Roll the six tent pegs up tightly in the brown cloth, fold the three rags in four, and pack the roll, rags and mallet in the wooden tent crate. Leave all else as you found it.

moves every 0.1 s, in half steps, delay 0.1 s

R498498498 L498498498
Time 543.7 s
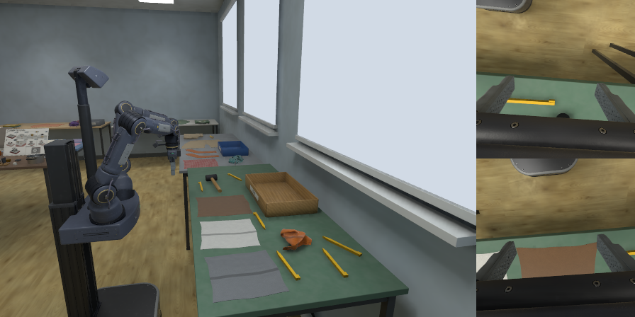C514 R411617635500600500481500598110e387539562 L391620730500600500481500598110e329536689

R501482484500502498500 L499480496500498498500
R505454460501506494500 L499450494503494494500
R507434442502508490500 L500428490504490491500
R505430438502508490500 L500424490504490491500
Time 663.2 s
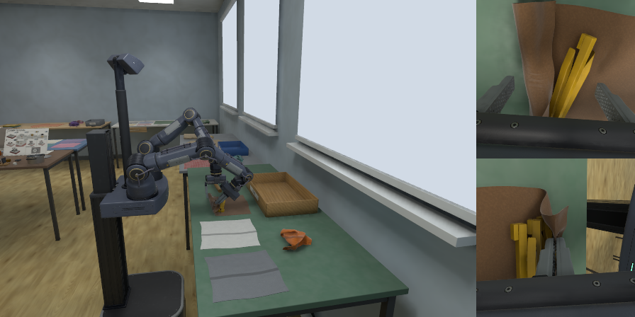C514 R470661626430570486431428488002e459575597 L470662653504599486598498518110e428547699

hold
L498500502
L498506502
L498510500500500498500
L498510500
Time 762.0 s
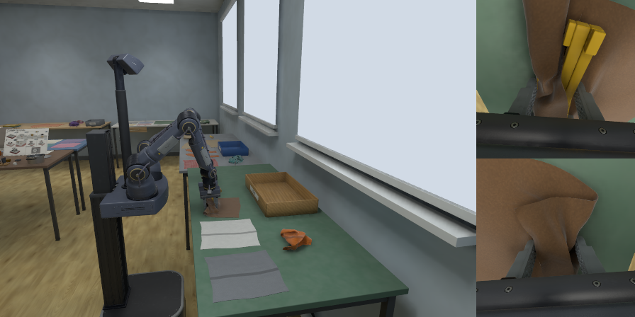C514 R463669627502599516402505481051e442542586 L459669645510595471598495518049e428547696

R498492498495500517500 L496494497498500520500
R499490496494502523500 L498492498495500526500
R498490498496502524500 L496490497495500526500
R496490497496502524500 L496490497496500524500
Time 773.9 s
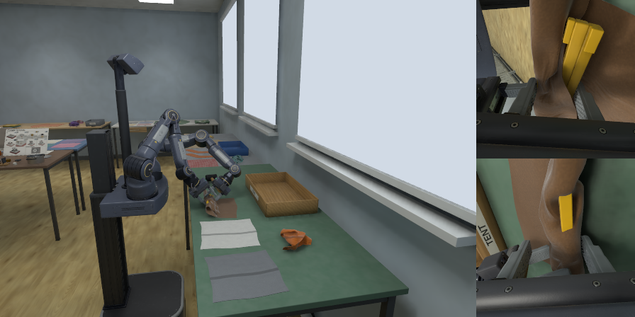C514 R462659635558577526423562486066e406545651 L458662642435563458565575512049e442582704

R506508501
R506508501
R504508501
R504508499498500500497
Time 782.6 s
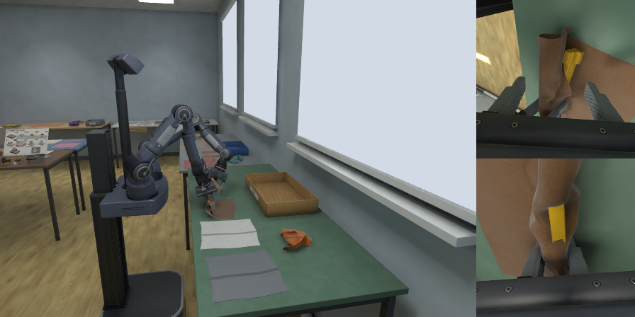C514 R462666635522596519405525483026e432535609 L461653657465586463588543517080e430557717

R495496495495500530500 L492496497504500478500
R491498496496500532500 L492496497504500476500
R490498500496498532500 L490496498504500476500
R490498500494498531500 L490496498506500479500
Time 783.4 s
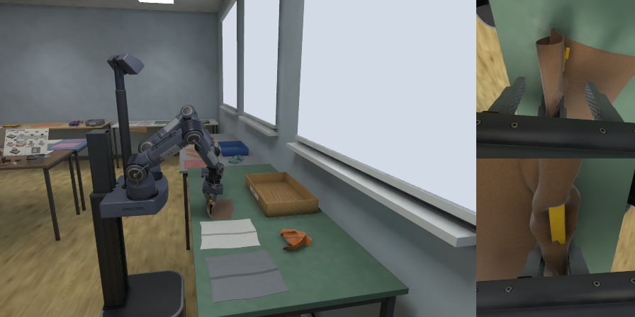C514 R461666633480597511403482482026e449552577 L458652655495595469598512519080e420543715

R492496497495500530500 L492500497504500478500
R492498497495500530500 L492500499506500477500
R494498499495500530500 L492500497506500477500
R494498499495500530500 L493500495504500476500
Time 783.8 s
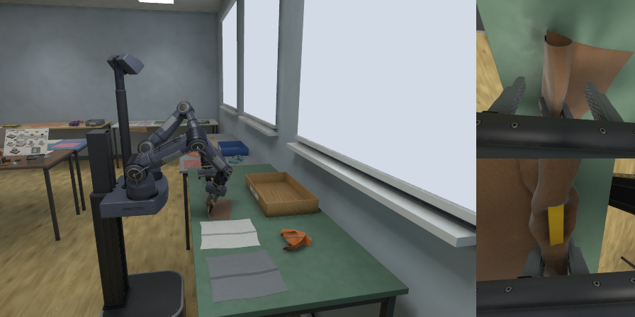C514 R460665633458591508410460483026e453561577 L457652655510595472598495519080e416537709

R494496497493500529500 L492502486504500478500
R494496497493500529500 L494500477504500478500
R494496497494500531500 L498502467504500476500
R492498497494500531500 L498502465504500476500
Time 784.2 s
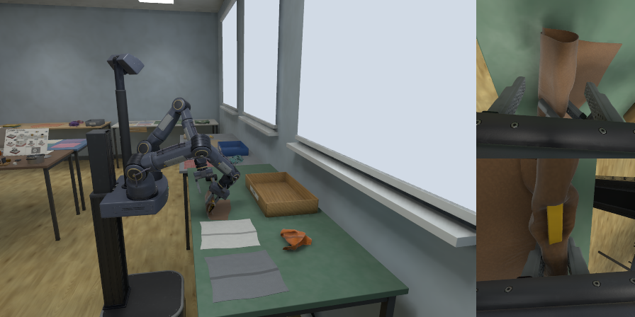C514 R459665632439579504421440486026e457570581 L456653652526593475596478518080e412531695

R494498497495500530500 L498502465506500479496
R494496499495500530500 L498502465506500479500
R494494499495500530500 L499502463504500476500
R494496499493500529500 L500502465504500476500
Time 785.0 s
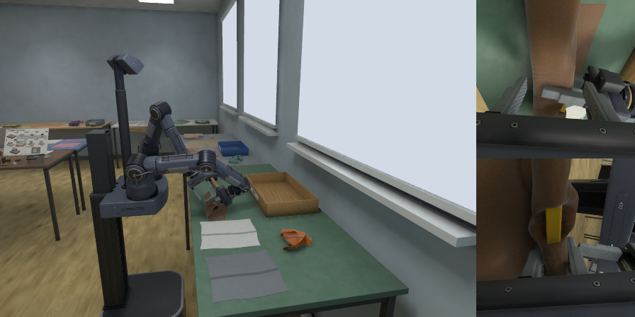C514 R458664631413549499451413491026e462589589 L456654638552583480585450516076e395534645

hold
L498498502
hold
hold
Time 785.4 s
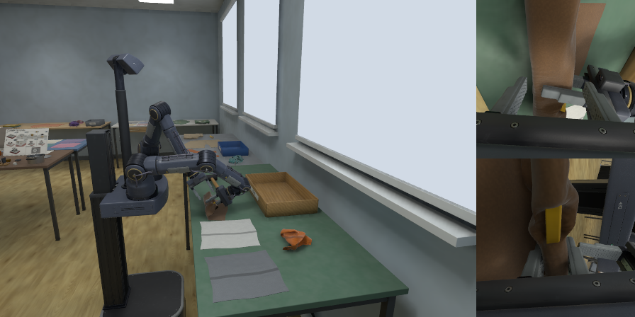C514 R457664631413549499451413491026e462589589 L456654639553583480585450516076e394534645

hold
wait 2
L497500504
hold
hold
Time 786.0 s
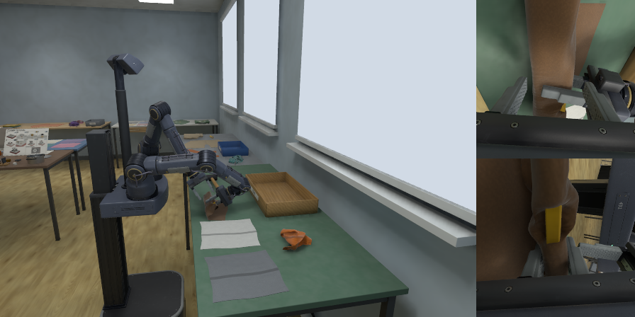C514 R457664631413550499451413491026e462589589 L456654639553583480585450516076e395534645

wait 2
L500500502
L502504502
L504506501500500500497
L504508501
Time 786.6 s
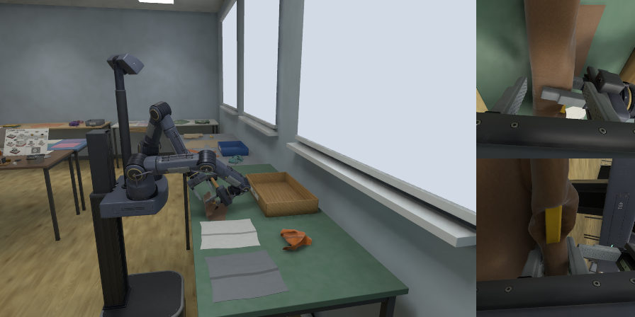C514 R457664631413550499451413491026e462589589 L457655639553583480585450516076e395534645

L504510503
L504510503
L504508503
L502508502
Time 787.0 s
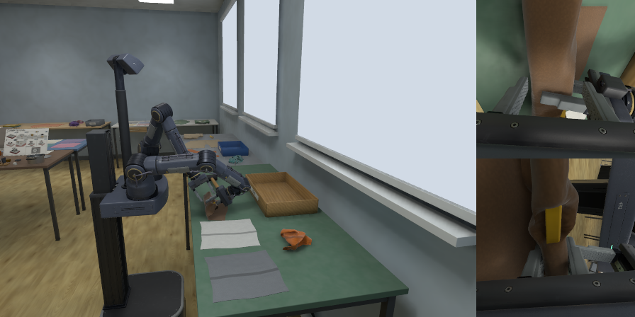C514 R457664631413550499451413491026e462589589 L458657639552583480585450516073e397536644

L502508502
L504508501
L504508501
L504510503500500500497
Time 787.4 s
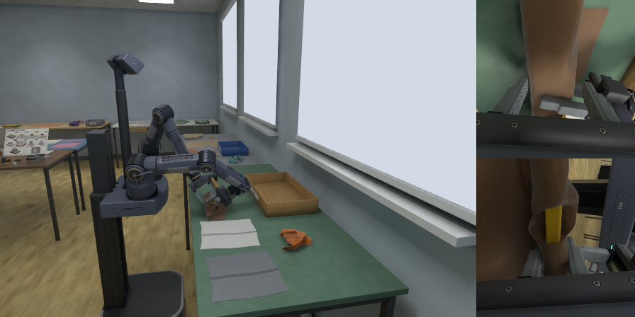C514 R457664631413550499451413491026e462589589 L459659639552583480585450516073e399538643

L504510503
L504508503
L504508501
L504508503
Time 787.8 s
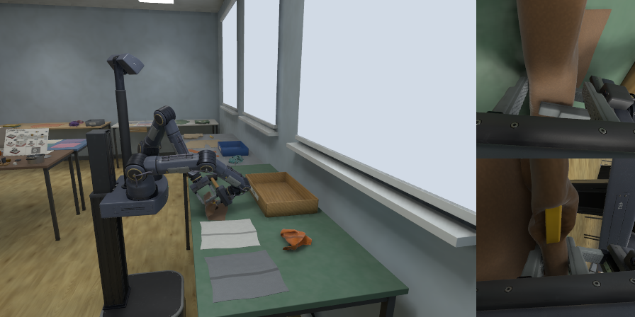C514 R457664631413550499451413491026e462589589 L460661640552583480585450516073e401540642

L504510503
L504510503
L502508500
L500504500
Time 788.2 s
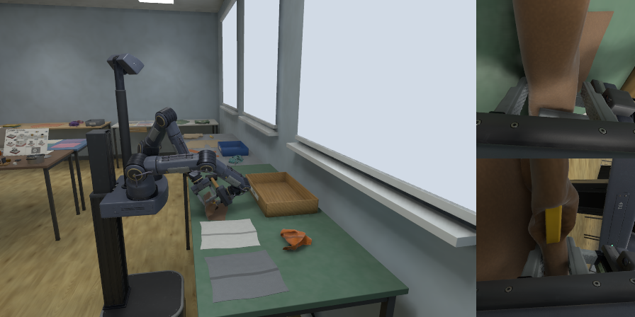C514 R457664631413550499451413491026e462589589 L461664640552583480585450516070e403542641

hold
hold
hold
L498498502500500500496
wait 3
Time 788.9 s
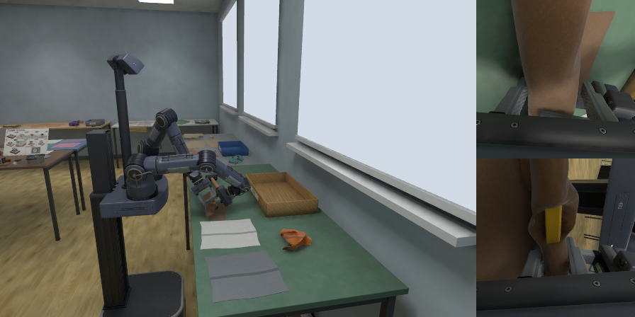C514 R457664631413550499451413491026e462589589 L462664640552583480585450516070e404543641

hold
L498498502498500500496
hold
L500498502500500500496
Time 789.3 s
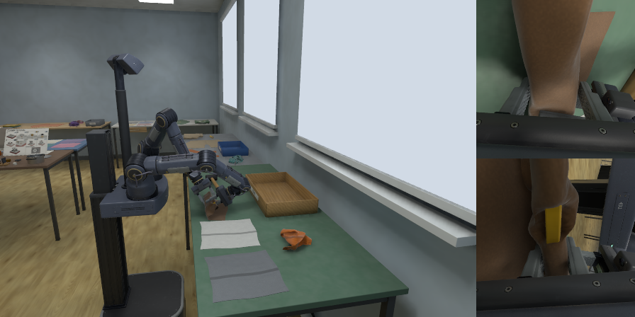C514 R457664631413550499451413491026e462589589 L462664640552583480585450516063e404543641

hold
L498498500500500500496
hold
L498500502500500500496
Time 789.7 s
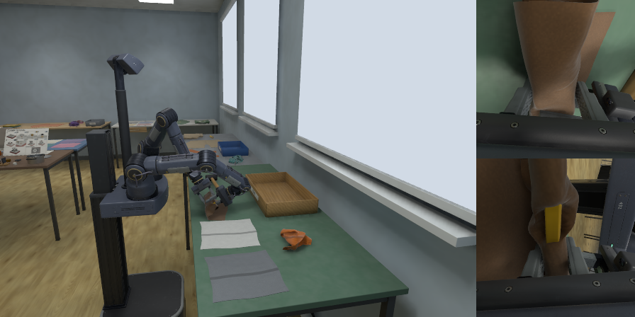C514 R458664631413550499451413491026e462589589 L462664640552583480585450516055e404543642

L500500502
L500498502500500500496
hold
L500498502500500498496
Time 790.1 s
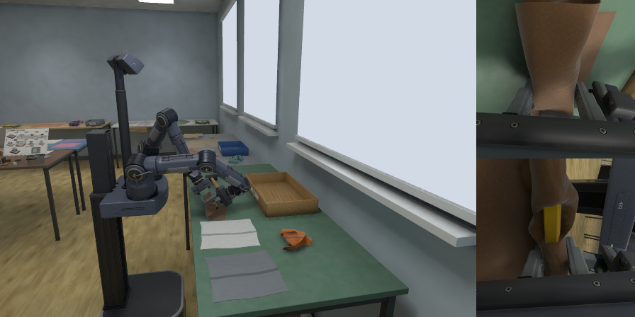C514 R458664631413550499451413491026e462589589 L462664640552583480586451516051e404543642

hold
hold
hold
hold
R496496501500498500504
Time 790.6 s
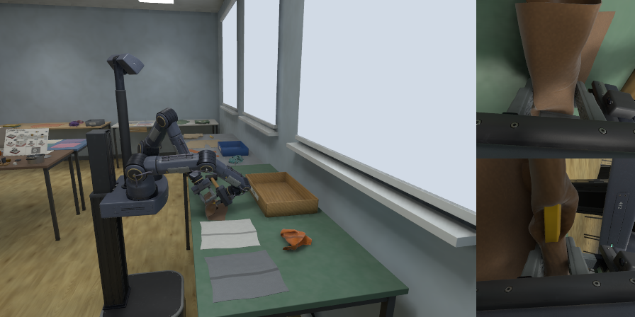C514 R458664631413550499451413491026e462589589 L462664640552583480585450516051e404543641

R494494501500498500516
R494492501
R494492501 L498500500
hold
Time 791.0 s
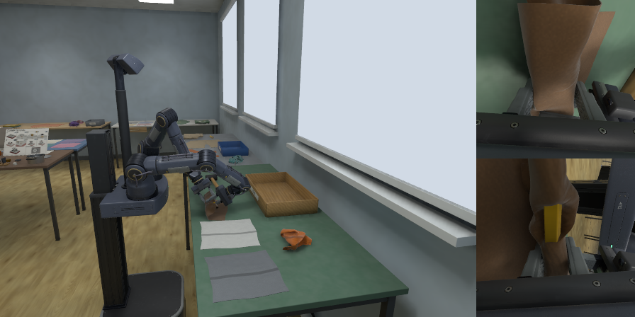C514 R457664631413550499450414491026e462588589 L462664640552583479585450516051e404543641

R496498499 L498500500500500500496
hold
hold
L498498502500500500496
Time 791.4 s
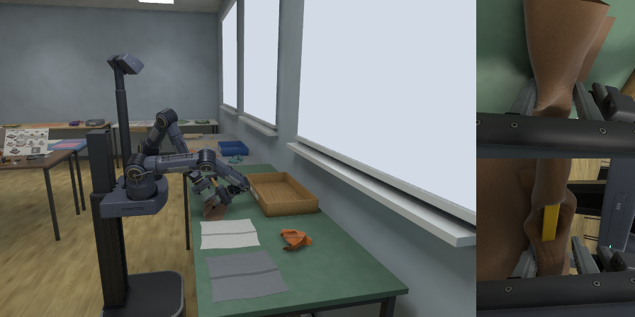C514 R457663631413550499451413491042e462588588 L462664640552583480585450516047e404543641

L498498502500500500496
hold
L498498500498500500496
hold
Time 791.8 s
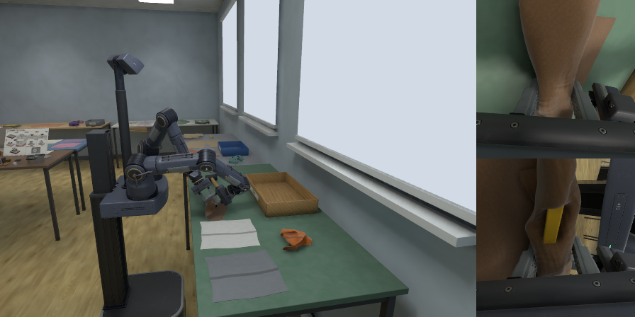C514 R457663631413550499451413491042e462588588 L462664640552583480585450516041e404543641

hold
R500496502
R517488505502500500503
R539480511502500500508
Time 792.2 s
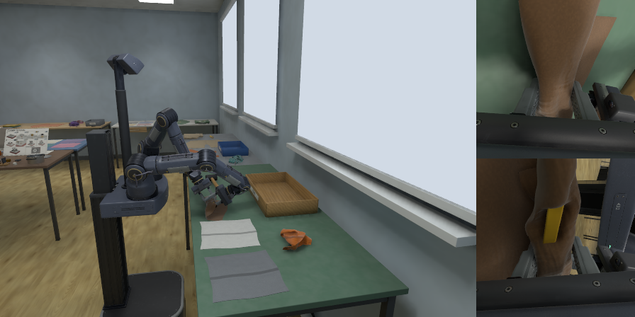C514 R458663631413549499451413491042e462588588 L462664640552583479585450516040e404543642

R548476513500500498500
R547476511500500498518
R537480497501500496500
R528482483502500490510
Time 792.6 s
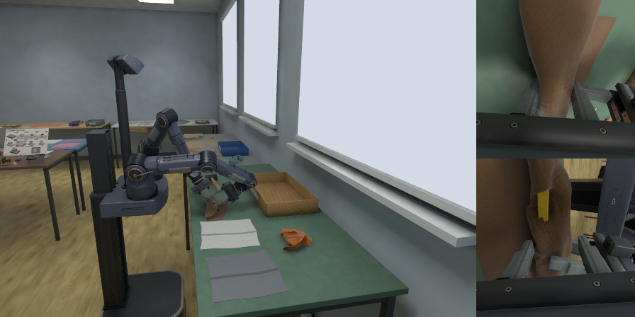C514 R468658633413550499450414490060e462590594 L462664640552583479585450516040e404543642

R515484464503500484500
R506488456503500482500
R502494468502500488500
hold
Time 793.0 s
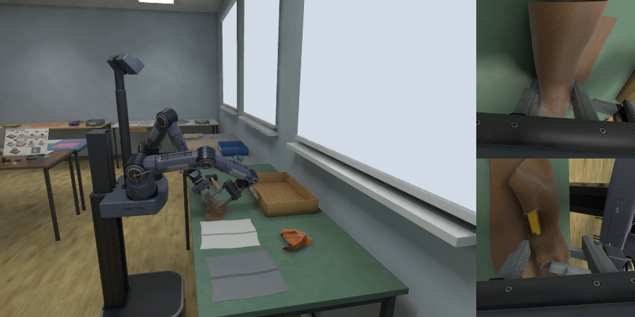C514 R471656626419559500441420488070e462584588 L462664640552583479585450516040e404543642

hold
hold
hold
hold
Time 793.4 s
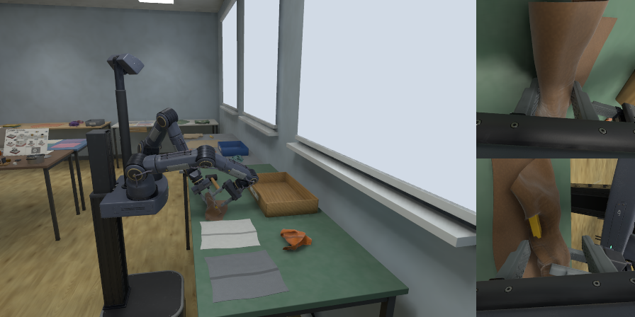C514 R471656625420559500441420488070e461583587 L462664640552583479585450516040e404543642

R496498499501500496510 L498498502500500502500
R497496495500500490500 L498500502499500504500
R497496493501500486500 L498500502499500508500
R495496493503500484500 L496500501499500508500
R496496491503500484500 L496500501499500508500
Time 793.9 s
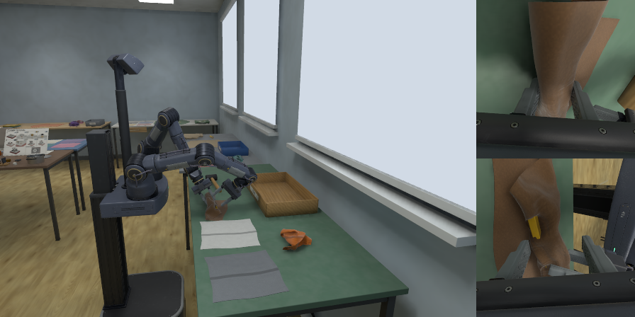C514 R471655624423564500436424488070e460579584 L462665640549585479587453516040e406542645

R496496491503502484500 L496500501499500508500
R495496493503502484500 L498498502498500510500
R495496493503500484500 L498500502498500510500
R497496493503500484500 L498500502499500508500
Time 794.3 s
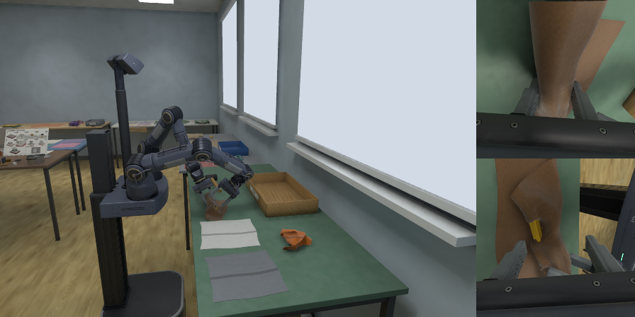C514 R470655622431573503428432487080e458571579 L461665640544587478590459517040e410540652

R498496491503500484500 L496502501499500508500
R495496493503500482500 L496502499498500510500
R493498495503500482500 L496502499498500510500
R493498493503500482500 L496502501498500510500
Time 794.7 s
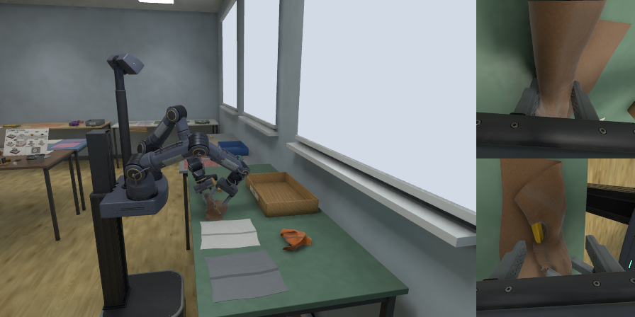C514 R470655621441580504420442485080e455565575 L461666640538590478592466517040e414539660

R495498493503500482500 L496502501498500510500
R494498497504500480500 L496502501496500509500
R492498499504500480500 L496502501496500511500
R490498500504500480500 L498502500498500512500
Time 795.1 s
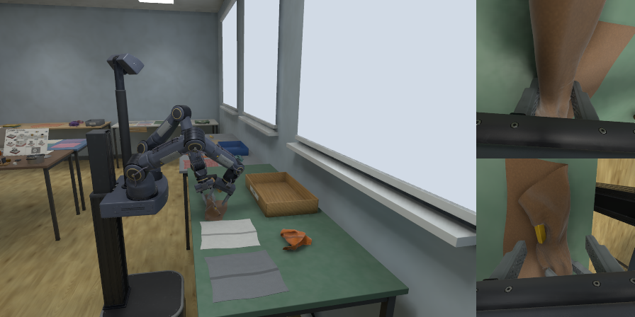C514 R469655619452587506413453484080e451558571 L461666640531592476594473518040e419539670

R492500501504500478500 L498504502498500512500
R492502499504500478500 L496504501498500512500
R492500499504500480500 L496504501498500512500
R492500499504500480500 L496506499498500512500
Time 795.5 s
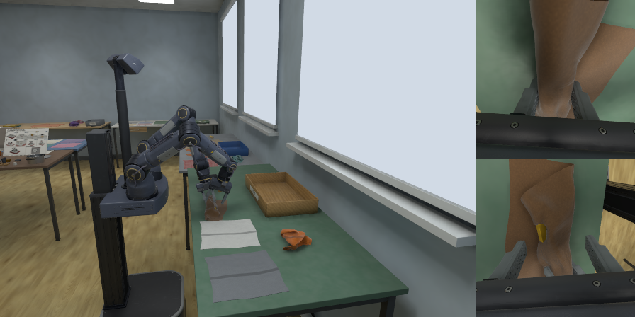C514 R468655619466594509407468483080e446552568 L461667640523594475596481518040e424542682

R492500499504500480500 L496506501498502512500
R492502499504500480500 L494506501498500512500
R500498502499500506500 L498498502501500496500
L498498500
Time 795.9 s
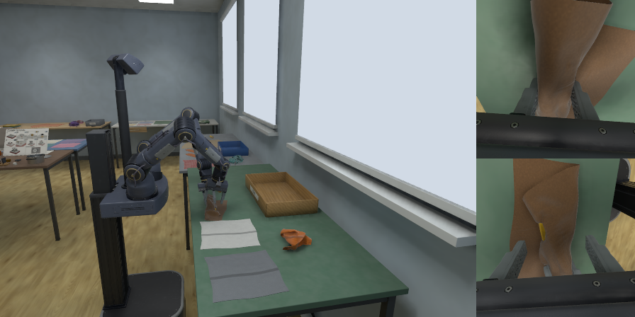C514 R467655618480597512403482482080e441546566 L461668640515595473598489518040e428546690

L498498498501500494506
hold
L498498502
hold
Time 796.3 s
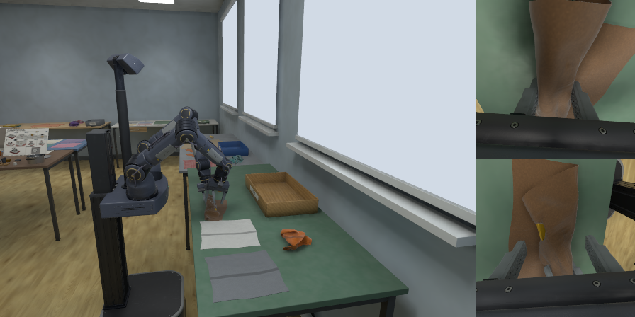C514 R467655619474596510405476482080e443548567 L461668640519595474597485518040e426544686

R498498502500500502500 L498498502500500500490
L498498502498500502500
L500498502497500504510
L500498502499500504509
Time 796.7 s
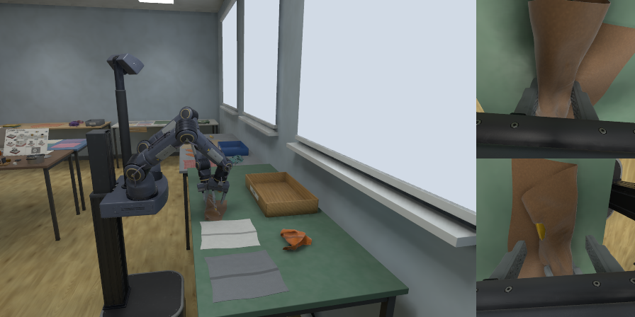C514 R467655619473596510405475482080e443549567 L461668640519595474597486518039e426544687

L500498502499500504533
L500496502497500506500
hold
hold
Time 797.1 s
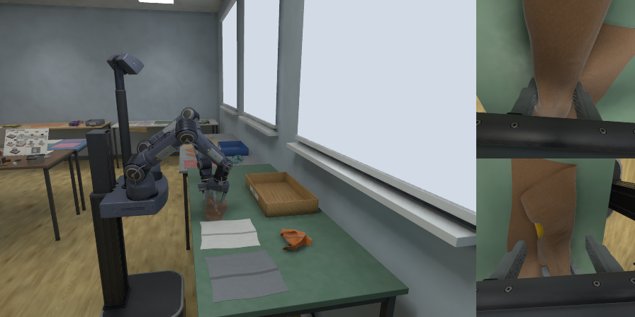C514 R467655619473596510405475482080e443549567 L461667640516595473598489518049e428546692

R498498500 L498498500500500500500
hold
hold
hold
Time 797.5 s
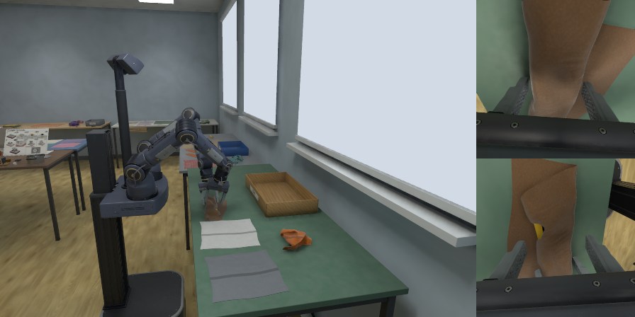C514 R467655619473596510405475482080e443549567 L461667640515595472598490518072e428546693

hold
hold
L498500500
L498502500500500502500
L498504500
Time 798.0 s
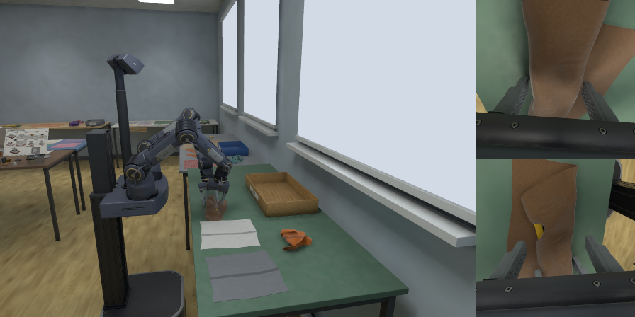C514 R467655619473596510405475482080e443549567 L461667640515595472598490518072e428546693

L498504502499500504500
L498504502
L500506502499500504500
L498504500
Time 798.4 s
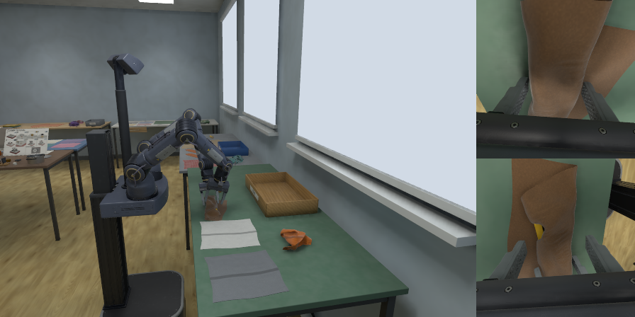C514 R467655619473596510405475482080e443549567 L461668640513595472598492518072e429548694

L498504500499500504500
L498502500
hold
hold
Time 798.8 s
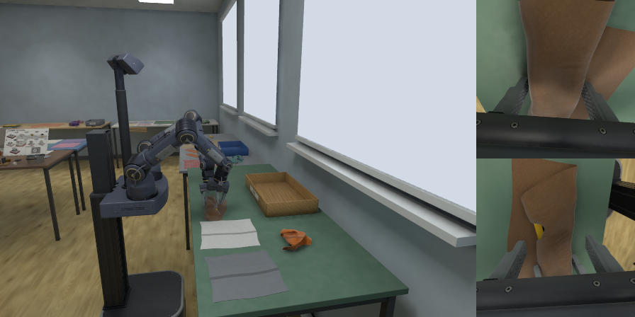C514 R467655619473596510405475482080e443549567 L462669640510595472598495518072e430550696

hold
L498500502502500500492
L496500501502500500484
L494498499
hold
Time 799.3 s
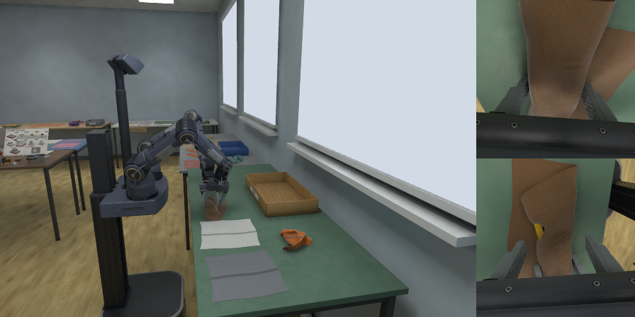C514 R467655619473596510405475482080e443549567 L461669640510596472598495518063e430550695

L496498501
hold
hold
hold
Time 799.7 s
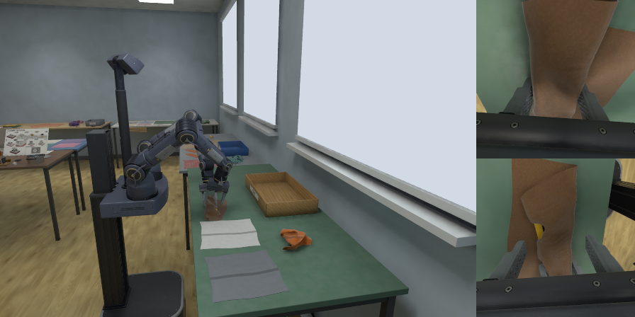C514 R467655619473596510405475482080e443549567 L461669640510596472598495518056e430549695

hold
hold
L498500500500500500496
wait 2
L498498502
L498498502500500500496
hold
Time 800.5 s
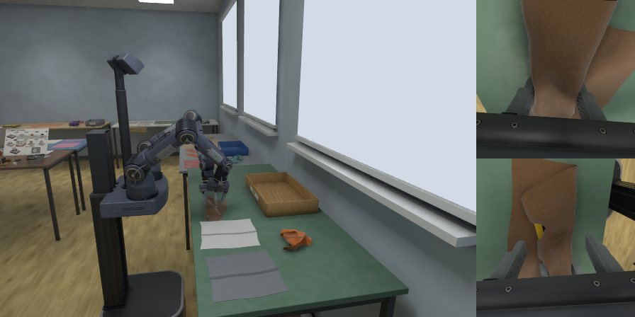C514 R467655619473596510405475482080e443549567 L461669640510596473598495518052e430550695

L498498500500500500496
hold
L498500502500500500496
L498500502
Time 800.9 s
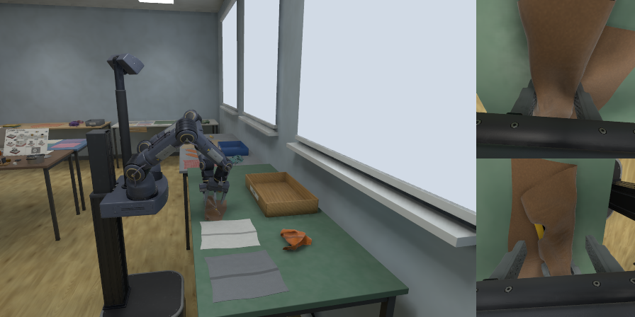C514 R467655619473596510405475482080e443549567 L461669640510596473598495518045e430550695

L498500502500500500496
hold
L498500502500500500496
hold
hold
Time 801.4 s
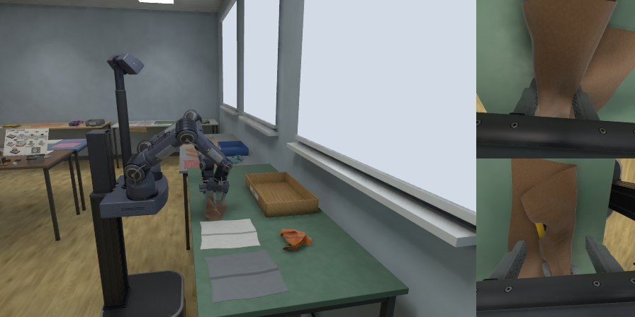C514 R467655619473596510405475482080e443549567 L461669640510596473598495518040e430550695

hold
R513500494498500489472
R529502487496498479460
R533504486496498475460
R533508486496498477460
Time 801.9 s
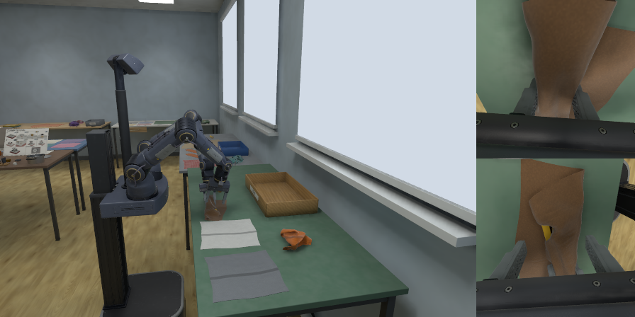C514 R470655617479597509403481482080e442547567 L461669640510596473598495518040e430550695

R526518489493500480460
R521526494491500484460
R519528495490500486467
R517528495490500486500
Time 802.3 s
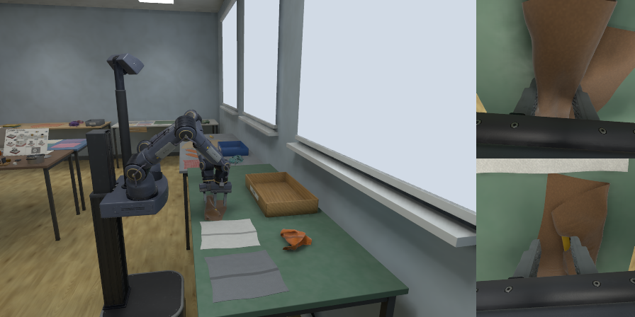C514 R476659615494600504402495482040e442546570 L461669640510596473598495518040e430550695

R509516496494500491500 L498498500
hold
hold
hold
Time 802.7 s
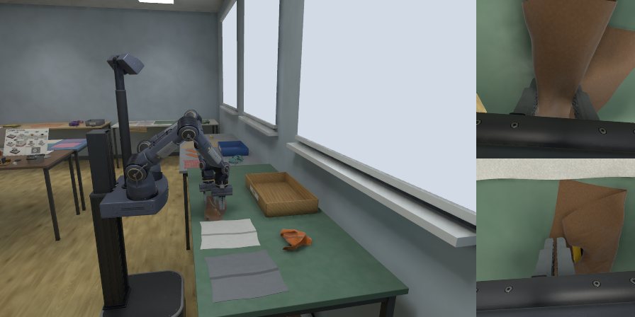C514 R479663614500600500402500482004e444547574 L461669640510596473598495518040e430550695

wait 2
R498500502
R498508502
R498516500
R498520500
R500520500
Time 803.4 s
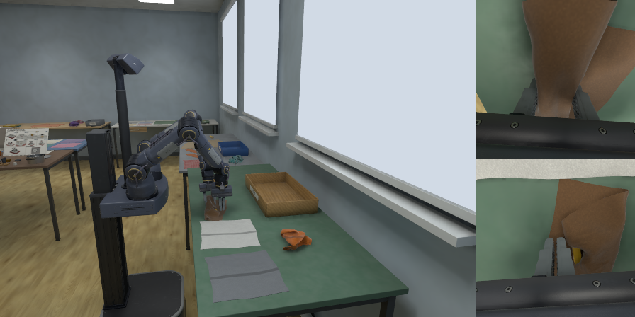C514 R479665614500600500402500482004e445548575 L461669640510596473598495518040e430550695

R498520502500498500500
R498518502
R498510500
hold
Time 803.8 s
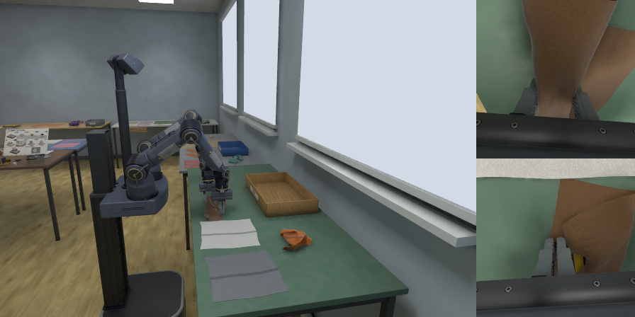C514 R479670614500600500402500481004e447550576 L461669640510596473598495518040e430550695

hold
R498498502
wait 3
R498500500
hold
R498502500
R498502502
